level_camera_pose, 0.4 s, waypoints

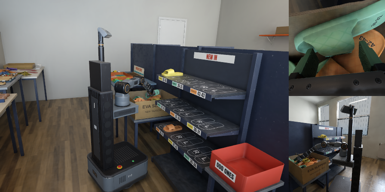R 108 664 2398, 9 53 84, 95 -31 9, 83. Base. Camera 1375, 1 27 96, 100 -3 0
R527666850509553584595469509083 B500500500

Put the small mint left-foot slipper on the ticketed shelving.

R527666850509553584595469509043
